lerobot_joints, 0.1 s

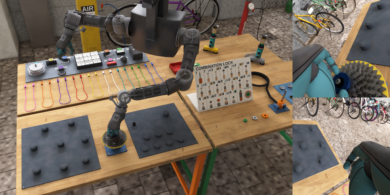R joints 73 86 -47 123 75 -89 49, 459 -399 383, -1 0 -100, 97 -26 -1, 38, tips 15 11 114, 15 83 114, 6 44 74, -10 40 66. L joints 73 13 -82 67 42 -65 58, 688 11 119, 0 0 -100, -100 5 0, 21, tips 17 -22 106, 17 -71 107, 6 -44 65, -10 -41 57. Torso joints 384. Base. Camera 1618 552 1303, -71 -27 -65, -37 93 2
{"right_j1.pos": 72.9, "right_j2.pos": 86.0, "right_j3.pos": -46.8, "right_j4.pos": 123.4, "right_j5.pos": 75.0, "right_j6.pos": -89.4, "right_j7.pos": 49.2, "right_grip.pos": 39, "right_thumb_x.pos": 15.2, "right_thumb_y.pos": 10.9, "right_thumb_z.pos": 113.8, "right_index_x.pos": 15.3, "right_index_y.pos": 83.4, "right_index_z.pos": 114.4, "right_middle_x.pos": 6.3, "right_middle_y.pos": 43.6, "right_middle_z.pos": 74.1, "right_ring_x.pos": -9.8, "right_ring_y.pos": 40.1, "right_ring_z.pos": 66.1, "left_j1.pos": 72.7, "left_j2.pos": 13.2, "left_j3.pos": -81.7, "left_j4.pos": 66.8, "left_j5.pos": 42.0, "left_j6.pos": -64.8, "left_j7.pos": 58.1, "left_grip.pos": 21, "left_thumb_x.pos": 17.1, "left_thumb_y.pos": -21.8, "left_thumb_z.pos": 106.4, "left_index_x.pos": 16.8, "left_index_y.pos": -70.9, "left_index_z.pos": 107.1, "left_middle_x.pos": 6.3, "left_middle_y.pos": -43.7, "left_middle_z.pos": 64.6, "left_ring_x.pos": -10.4, "left_ring_y.pos": -41.5, "left_ring_z.pos": 56.9, "t1.pos": 383.5, "forward.pos": 0.0, "left.pos": 0.0, "turn_left.pos": 0.0}

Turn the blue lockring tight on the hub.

{"right_j1.pos": 72.8, "right_j2.pos": 86.0, "right_j3.pos": -46.8, "right_j4.pos": 123.3, "right_j5.pos": 74.9, "right_j6.pos": -89.4, "right_j7.pos": 49.1, "right_grip.pos": 39, "right_thumb_x.pos": 15.2, "right_thumb_y.pos": 11.1, "right_thumb_z.pos": 113.9, "right_index_x.pos": 15.4, "right_index_y.pos": 83.6, "right_index_z.pos": 114.5, "right_middle_x.pos": 6.3, "right_middle_y.pos": 43.2, "right_middle_z.pos": 74.1, "right_ring_x.pos": -9.9, "right_ring_y.pos": 40.0, "right_ring_z.pos": 65.5, "left_j1.pos": 72.2, "left_j2.pos": 16.9, "left_j3.pos": -80.3, "left_j4.pos": 66.2, "left_j5.pos": 56.1, "left_j6.pos": -52.7, "left_j7.pos": 28.3, "left_grip.pos": 6, "left_thumb_x.pos": 17.3, "left_thumb_y.pos": -31.5, "left_thumb_z.pos": 103.7, "left_index_x.pos": 17.9, "left_index_y.pos": -63.2, "left_index_z.pos": 104.4, "left_middle_x.pos": 6.3, "left_middle_y.pos": -44.8, "left_middle_z.pos": 63.3, "left_ring_x.pos": -10.4, "left_ring_y.pos": -41.5, "left_ring_z.pos": 56.5, "t1.pos": 383.9, "forward.pos": 0.0, "left.pos": 0.0, "turn_left.pos": 0.0}
